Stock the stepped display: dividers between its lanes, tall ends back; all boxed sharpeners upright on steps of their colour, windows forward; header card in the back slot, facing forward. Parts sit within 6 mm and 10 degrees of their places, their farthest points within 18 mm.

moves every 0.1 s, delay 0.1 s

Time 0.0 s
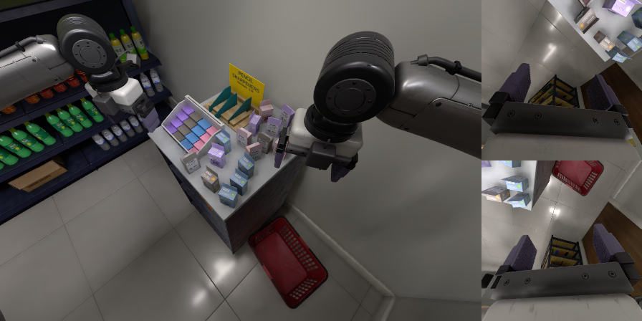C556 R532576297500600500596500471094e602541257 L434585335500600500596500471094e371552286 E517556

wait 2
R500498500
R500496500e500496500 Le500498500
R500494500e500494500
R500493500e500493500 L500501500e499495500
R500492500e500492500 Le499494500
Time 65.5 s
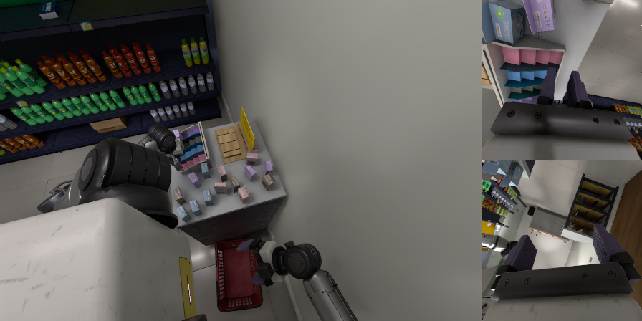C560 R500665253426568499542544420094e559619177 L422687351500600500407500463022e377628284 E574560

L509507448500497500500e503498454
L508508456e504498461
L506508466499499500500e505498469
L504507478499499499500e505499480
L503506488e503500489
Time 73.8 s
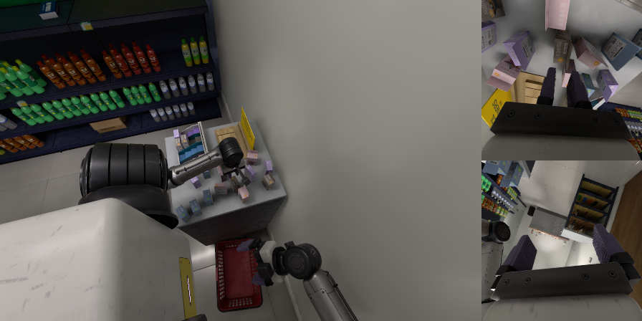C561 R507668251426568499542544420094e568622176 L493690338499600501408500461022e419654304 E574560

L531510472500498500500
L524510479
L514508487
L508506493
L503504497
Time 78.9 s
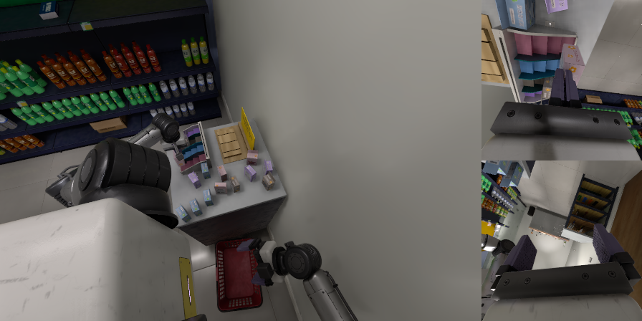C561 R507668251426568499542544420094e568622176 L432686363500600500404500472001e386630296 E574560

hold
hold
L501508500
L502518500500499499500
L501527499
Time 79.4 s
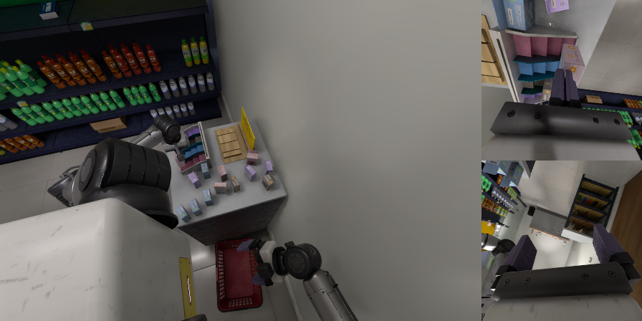C561 R507668251426568499542544420094e568622176 L432688363499600500404499472001e387631296 E574560

L498530499
L498527499
L499520500e507508497
L500513500
L500508500500500500521
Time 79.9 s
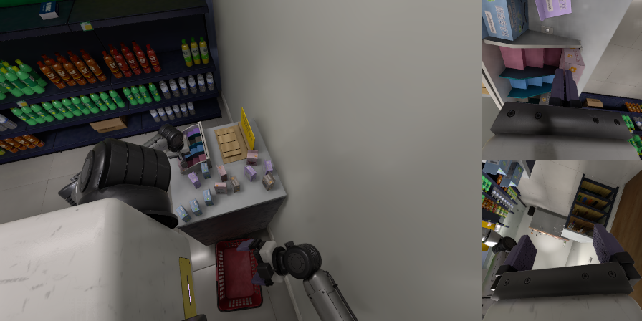C561 R507668251426568499542544420094e568622176 L432702362500600500404500471001e390635295 E574560

L500504500
hold
hold
hold
hold
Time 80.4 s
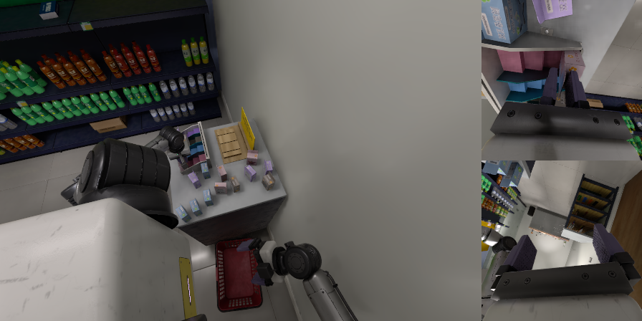C561 R507668251426568499542544420094e568622176 L432704362500600500404500471021e391636295 E574560

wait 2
L500493500
L500484500
L503472497500498500500
L507465492500496500500e493494493
L516473481500490500500e500503485
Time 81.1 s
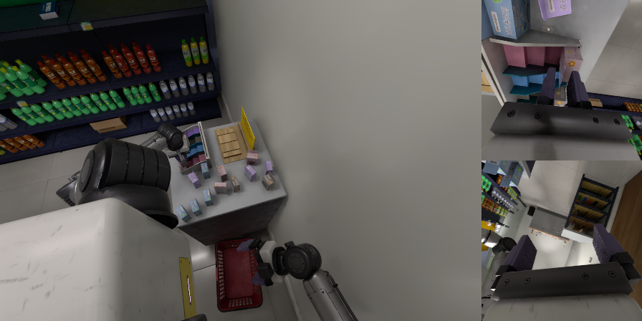C561 R507668251426568499542544420094e568622176 L432697362500600500405500470022e389634295 E574560

L524486471500485500500e507513479
L528499467500483500500e513518476
L526506469500484500500e516519476
L521511476500487500500e516516479
L516513482500491500500e514513484
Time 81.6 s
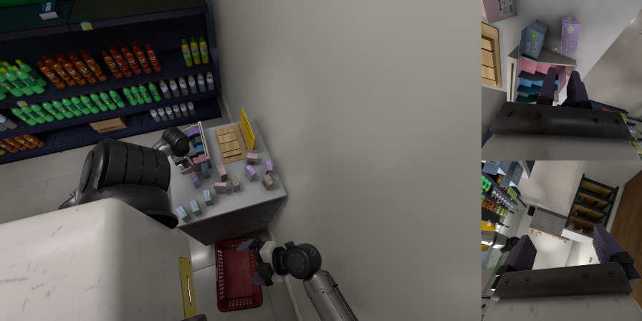C561 R507668251426568499542544420094e568622176 L444691348500600500415500448022e393639284 E574560

L509511489500495500500
L504508495
L501505499500499500500
L500502500
hold
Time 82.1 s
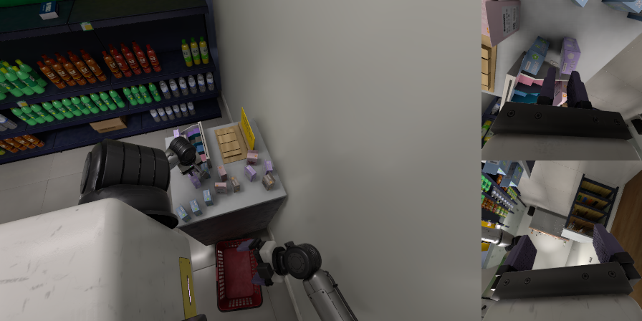C561 R507668251426568499542544420094e568622176 L448696343500600501420500440022e397644279 E574560

hold
L500506500
L500514500499500500497
L500520500
L500521501
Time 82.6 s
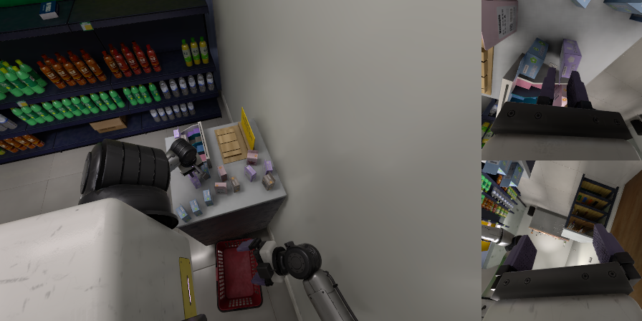C561 R507668251426568499542544420094e568622176 L448700343500600500420500440022e398644279 E574560

L500517500
L500511500500501500497
L500505500e503503497
L500501500500500500497e502502497
hold
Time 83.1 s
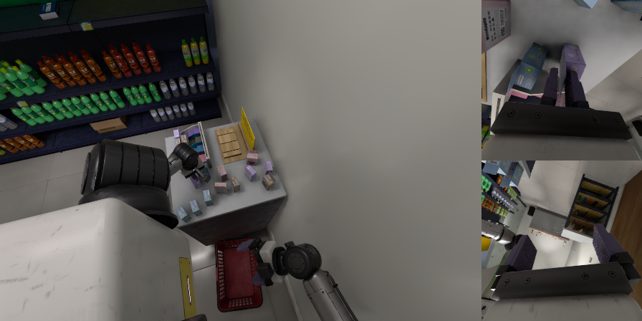C561 R507668251426568499542544420094e568622176 L448706343500600500420500440013e400646279 E574560

L500500500500500500497
L500500501
L500500500500500500497
hold
L500500500500500500497
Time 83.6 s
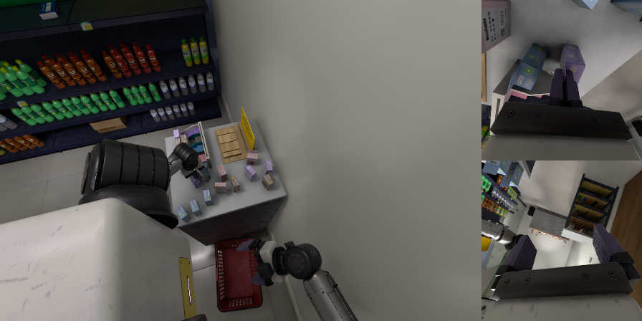C561 R507668251426568499542544420094e568622176 L448706343500600499420500440003e400646279 E574560

L500498500
L500491500
L500480500
L500464501
L499452502e490491505
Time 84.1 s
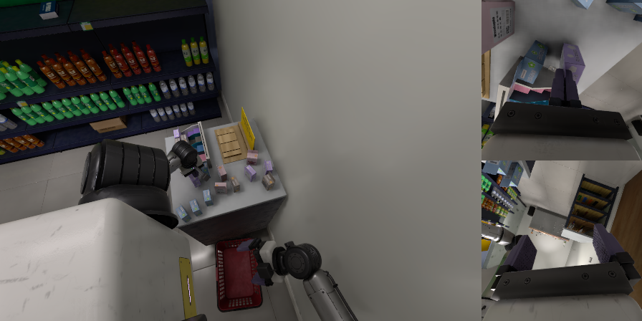C561 R507668251426568499542544420094e568622176 L448702343500600500420500440001e399645279 E574560

L498447505500501500500e490491509
L497447510500502500500e490490518
L492454525500504500500e490488530
L488464538500506500500e492487538
L485474547500507500500e494486542
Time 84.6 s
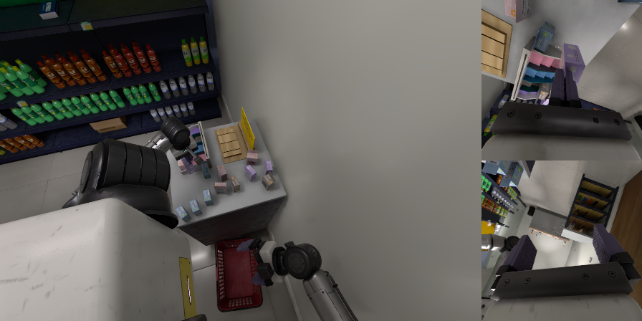C561 R507668251426568499542544420094e568622176 L446674351500600500417500444001e393639287 E574560

L484481551500508500500e497485542
L484487553500508500500e499484541
L484492554500508500500e501484539
L483496554500508500500e504484538
L483498554500508500500e506484537
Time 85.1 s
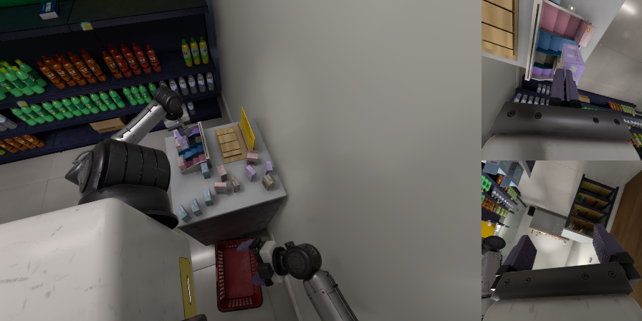C561 R507668251426568499542544420094e568622176 L437666378500600499410500456001e391631309 E574560

L483501553501508500500e509485536
L484504551501508500500e511486534
L486507543501507501500
L489509534501506501500
L493509521
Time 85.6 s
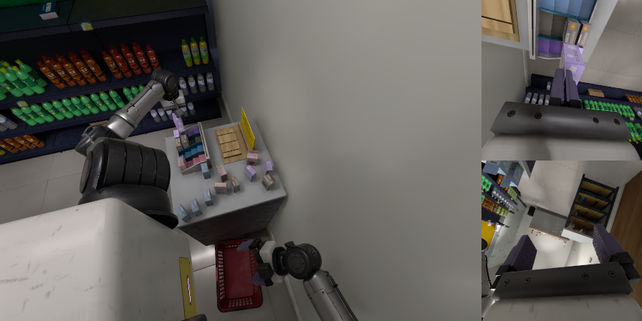C561 R507668251426568499542544420094e568622176 L429668404500600499405500469001e396623328 E574560

L496508511500502500500
L499506504
hold
hold
L499500499
hold
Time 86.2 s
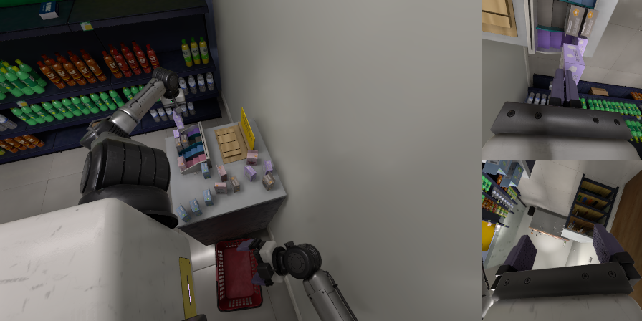C561 R507668251426568499542544420094e568622176 L428671408500600499404500472001e399622332 E574560

hold
L501507500
L501515500500499500500
L501525500
L501533500
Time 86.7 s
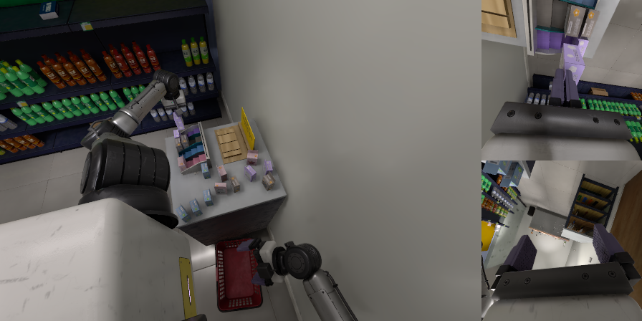C561 R507668251426568499542544420094e568622176 L428674408500600499404500471001e399623332 E574560

L501537500
L500537499
L498533499
L498527499
L498520500
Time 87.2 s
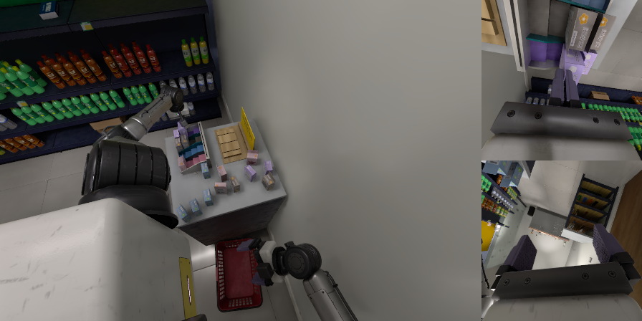C561 R507668251426568499542544420094e568622176 L428692408500600499404500471001e405628332 E574560

L499514500
L500509500
L500507500500500501521
hold
hold
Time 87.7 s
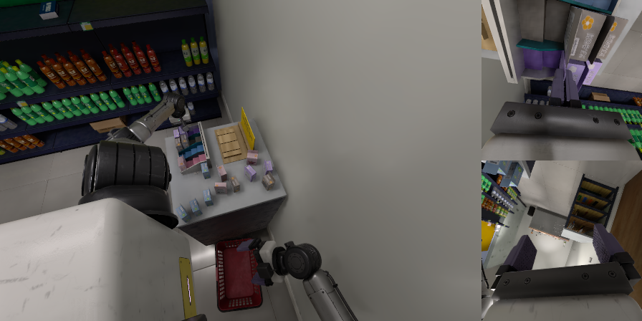C561 R507668251426568499542544420094e568622176 L427700408500600499404500471001e408630332 E574560

hold
hold
hold
hold
hold
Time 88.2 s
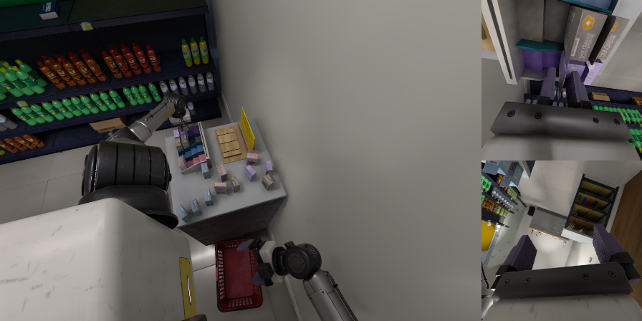C561 R507668251426568499542544420094e568622176 L427700408499600499404499471022e408630332 E574560

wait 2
L500491500
L502480500e493497497
L508467498500497500500e490496495
L517461493500493499500
L531466488500489500500
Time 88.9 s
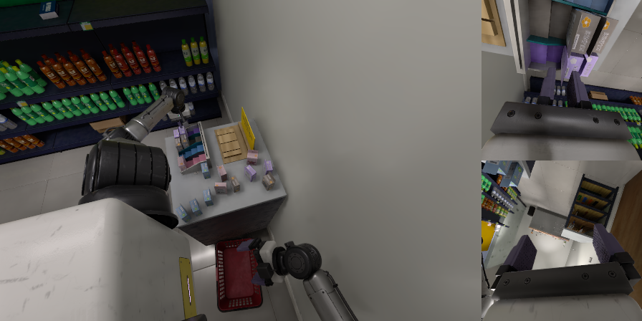C561 R507668251426568499542544420094e568622176 L429692408500600500405499470022e405629331 E574560

L543476484500484500500
L551484481500482500500
L553488480500481500497
L553491481499481500496e525519499
L552494481499480499500
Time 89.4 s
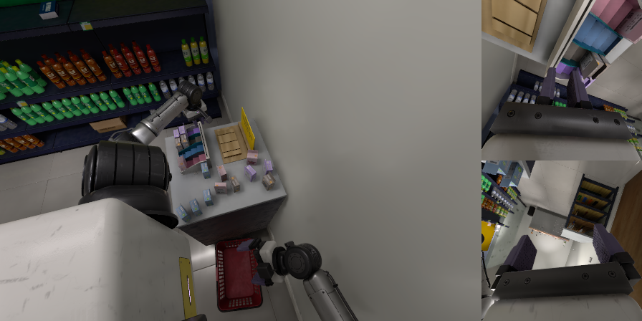C561 R507668251426568499542544420094e568622176 L451679399499600500417500444022e408633330 E574560

L552496480500480499500
L552497480500481500497
L553498481500481500500e527510506
L553500481500481500500e523503511
L552501481500480500500e525503511
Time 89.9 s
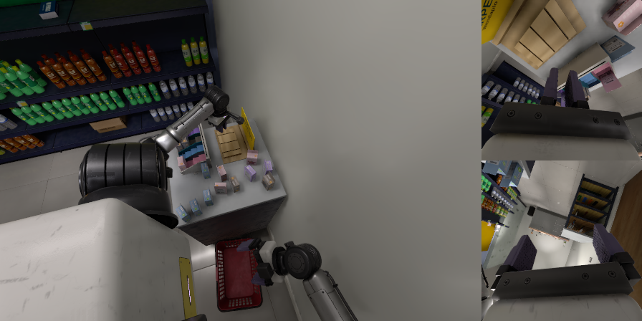C561 R507668251426568499542544420094e568622176 L482677388500600500445500417015e423642330 E574560

L552504480500480500500
L553507480500481499500
L551511481500481499500
L546518483499483500500
L538526486499486500500
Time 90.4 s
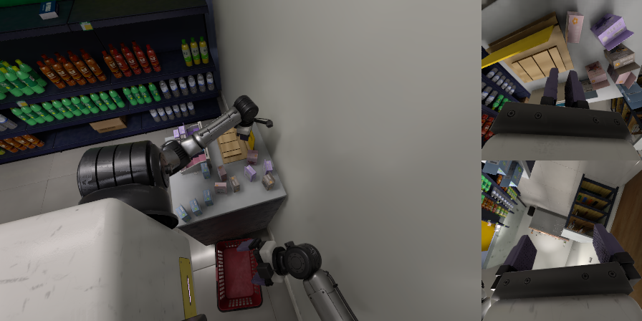C561 R507668251426568499542544420094e568622176 L507680379500600501474500403015e441648331 E574560

L522531492500492500500
L506532497
L499524500
L499515500
L500506500
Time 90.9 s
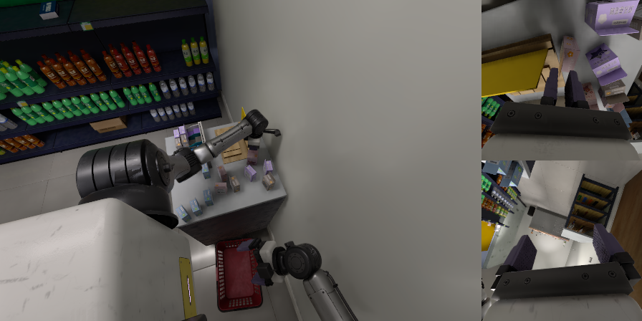C561 R507668251426568499542544420094e568622176 L517695375499600500487500401015e451652327 E574560

hold
hold
hold
L500504500
L500509501
L500513500
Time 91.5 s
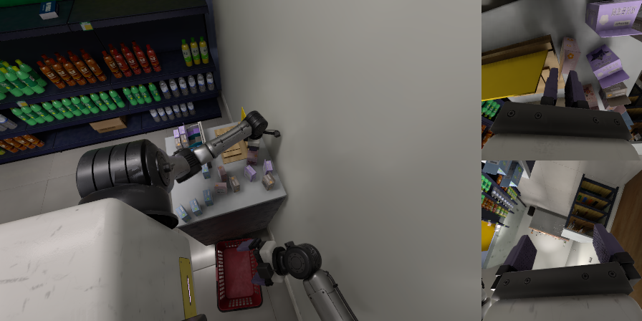C561 R507668251426568499542544420094e568622176 L517696375500600500487500401015e451652327 E574560

L501513500500500499497
L500511500500499499496
L500507500
hold
L500501500500500500497
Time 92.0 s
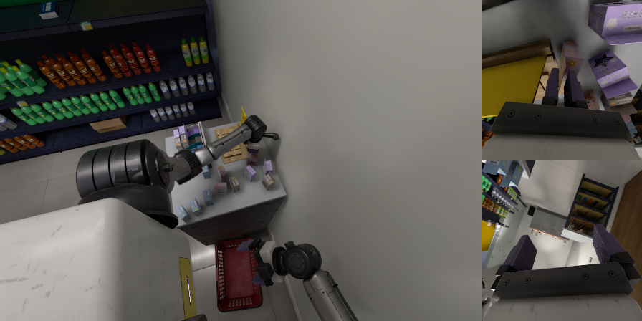C561 R507668251426568499542544420094e568622176 L517702375500600500488500401011e452653326 E574560

hold
L500500500500501500497
hold
hold
L500491500e501501498
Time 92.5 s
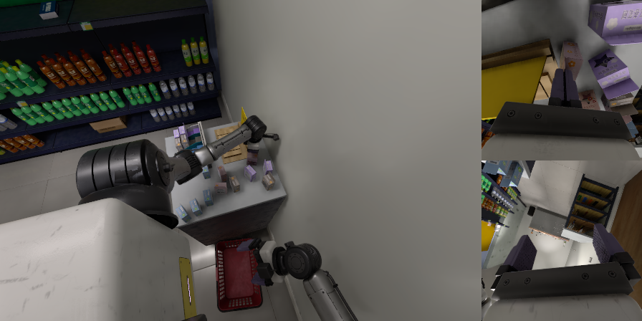C561 R507668251426568499542544420094e568622176 L517702375500600500487500401001e452653326 E574560

L497481500
L487471499500505500500
L474465497500511501500
L464465496500515501500
L459470495500518500500
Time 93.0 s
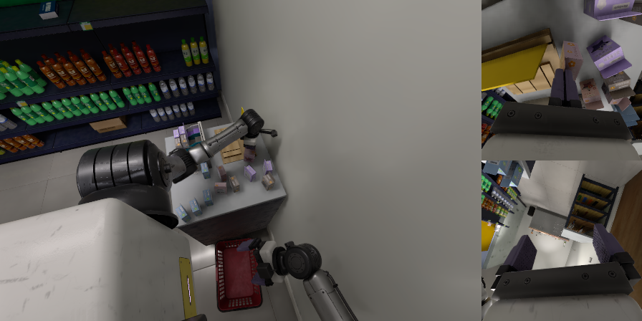C561 R508668251426568499542544420094e568622176 L513693375500600500482500402001e445651327 E574560

L456474495500519500500
L456477495500519500500
L457480495500519500500e450474505
L457483494499519500500e450471503
L456484495499518500500
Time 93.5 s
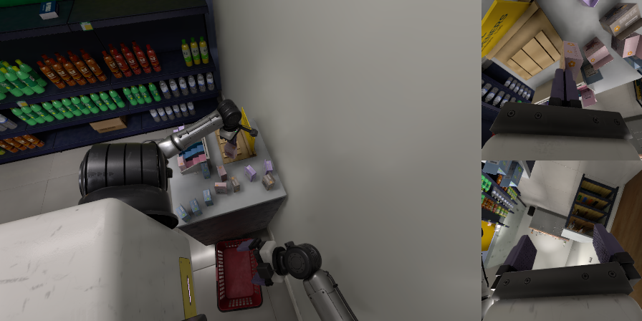C561 R507668251426568499542544420094e568622176 L492678372501600501451501413001e420642329 E574560

L457485494500518500500
L457487494500519500500
L457488495500519501500
L457490495500518501500e468481480
L457492495500518500500e472486474
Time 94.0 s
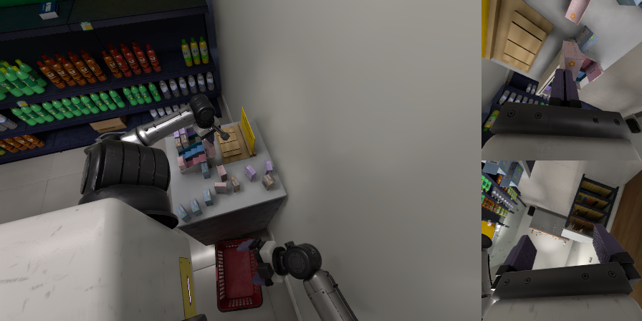C561 R507668251426568499542544420094e568622176 L466669368500600500422501437001e397628324 E574560

L458495494500518500500e473485474
L459498495500518500500e475483477
L466503496500515501500e483492477
L474507497500511500500e492503478
L485509498500507500500e499509483
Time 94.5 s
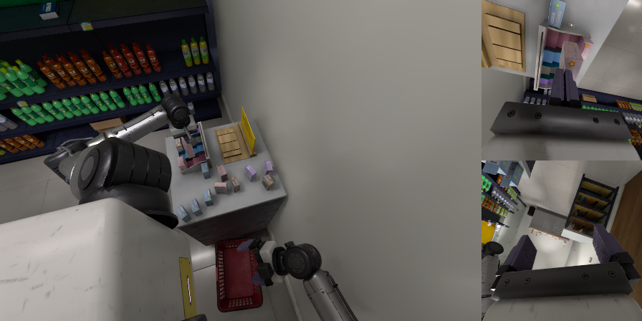C561 R507668251426568499542544420094e568622176 L445668366500600500406500465001e384621310 E574560

L493509499e503510489
L498506500e504507495
hold
hold
hold
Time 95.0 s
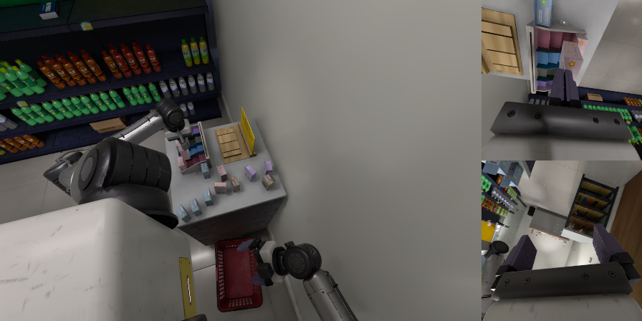C561 R507668251426568499542544420094e568622176 L440671365500600500404500471001e385625305 E574560

L501507500499500500500
L502517500
L502529501499501500500
L501537500
L498538500e509513495
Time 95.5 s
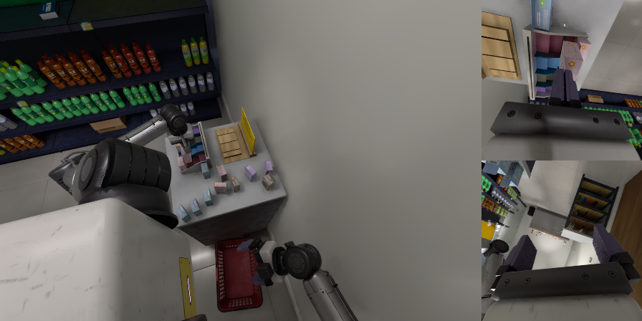C561 R507668251426568499542544420094e568622176 L441680365500600499404500472001e386627305 E574560

L498533499e508513494
L499525499e506509496
L499518500e505506498
L499512500
L500508500500499500521
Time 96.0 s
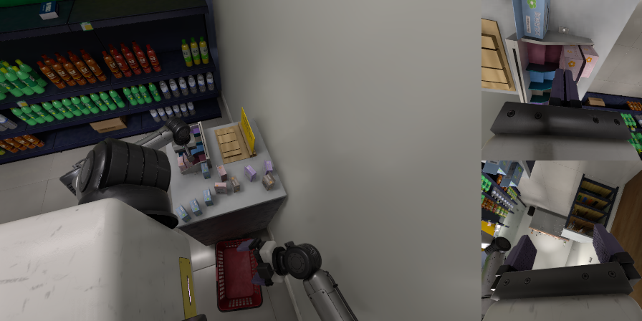C561 R507668251426568499542544420094e568622176 L440695365500600499404500472001e390632303 E574560

hold
hold
hold
hold
hold
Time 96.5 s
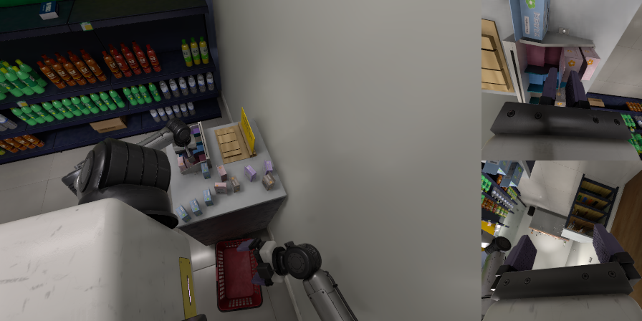C561 R507669251426568499542544420094e568622176 L440696365500600499404500471022e390633303 E574560

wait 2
L500492500
L500484497
L503480486500499500500
L507481471500498500500
L511489458500497500500e494503472
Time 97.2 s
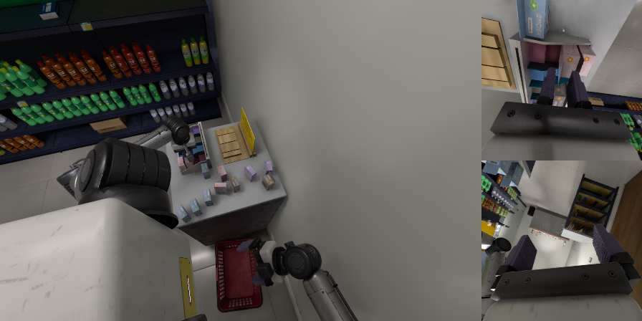C561 R507668251426568499542544420094e568622176 L441690363500600499404500471022e388631302 E574560

L512497451500496500500e497507465
L513502449500496500500e499507463
L513503449500496500500e500505463
L513505449500496500500e502505461
L513507449500496500500e504505460
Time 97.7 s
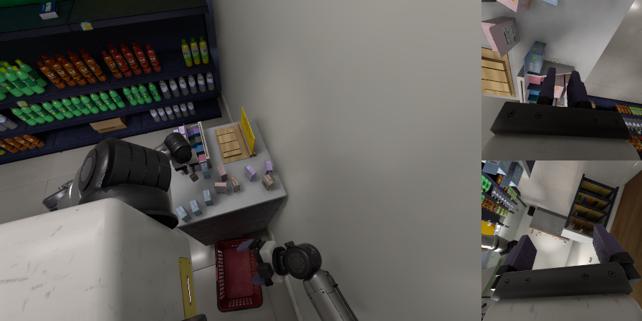C561 R507668251426568499542544420094e568622176 L447688338500600500407500464022e386633284 E574560

L512509451500496500500e506504461
L511510455500496500500e507502462
L510510463500497500500e507501468
L508510471500497500500e506501475
L504509483e504501485
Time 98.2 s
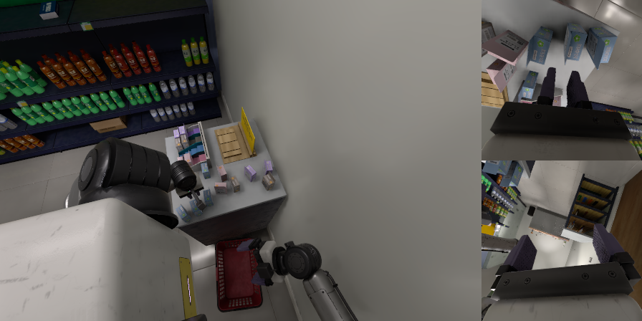C560 R499665253426568499542544420094e559619177 L445689317500600500409500459022e382631266 E574560

L501507492e502501492
L500504497
hold
hold
hold
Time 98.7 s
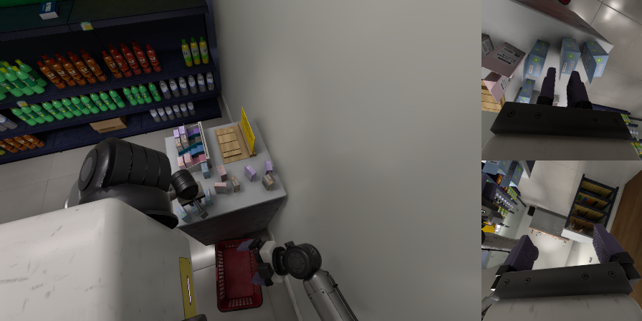C561 R507668251426568499542544420094e568622176 L455695308500600500410500456022e391635259 E574560

hold
L500507501
L500515501499500499497
L500520500
L500522500500500500500
L500518500
L500511500500500500497e505503497
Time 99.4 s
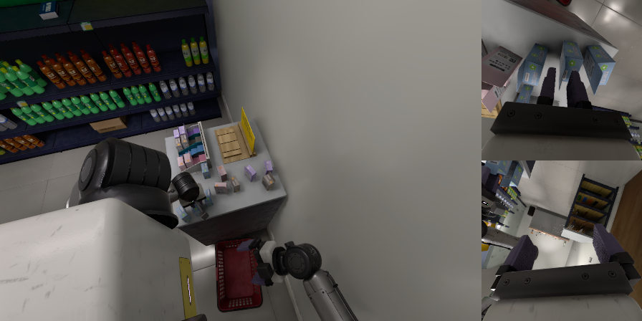C561 R507668251426568499542544420094e568622176 L454702309500600499410500456022e392636260 E574560

L500505500e503502497
L500502500500500500497
hold
L499499500500500500497
hold
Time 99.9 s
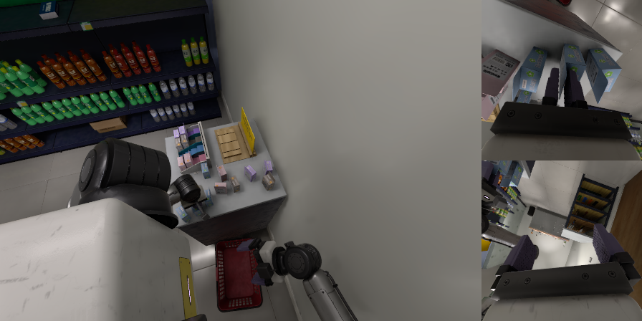C561 R507668251426568499542544420094e568622176 L455706309500600499410500456013e393637260 E574560

L500500500500500500497
hold
L500500500500500500497
L500498500
L500492500
